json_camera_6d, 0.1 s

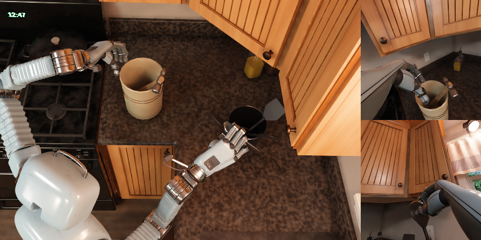R 155 33 1183, 29 -50 82, 73 -44 -53, 0, tips 16 78 126, 23 95 127, 6 94 126, -11 92 122, -28 95 106. L -213 -191 1305, 37 59 72, -30 81 -50, 45, tips 16 -58 127, 25 -120 127, 6 -120 128, -11 -120 122, -28 -124 106. Camera 1413, 4 -52 -86
{"right": {"position": [0.155, 0.033, 1.183], "rotation": [-0.627, -0.742, -0.239, 0.725, -0.443, -0.527], "gripper": 0.000, "thumb": [0.016, 0.078, 0.126], "index": [0.023, 0.095, 0.127], "middle": [0.006, 0.094, 0.126], "ring": [-0.011, 0.092, 0.122], "little": [-0.028, 0.095, 0.106]}, "left": {"position": [-0.213, -0.191, 1.305], "rotation": [0.880, 0.035, -0.474, -0.302, 0.810, -0.502], "gripper": 0.045, "thumb": [0.016, -0.058, 0.127], "index": [0.025, -0.120, 0.127], "middle": [0.006, -0.120, 0.128], "ring": [-0.011, -0.120, 0.122], "little": [-0.028, -0.124, 0.106]}}

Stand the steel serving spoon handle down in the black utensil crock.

{"right": {"position": [0.156, 0.023, 1.166], "rotation": [-0.626, -0.743, -0.237, 0.726, -0.443, -0.526], "gripper": 0.000, "thumb": [0.017, 0.094, 0.119], "index": [0.022, 0.083, 0.122], "middle": [0.006, 0.090, 0.124], "ring": [-0.011, 0.089, 0.120], "little": [-0.028, 0.095, 0.106]}, "left": {"position": [-0.212, -0.203, 1.286], "rotation": [0.880, 0.035, -0.473, -0.302, 0.810, -0.502], "gripper": 0.045, "thumb": [0.017, -0.058, 0.128], "index": [0.025, -0.120, 0.127], "middle": [0.006, -0.120, 0.128], "ring": [-0.011, -0.120, 0.122], "little": [-0.027, -0.124, 0.106]}}
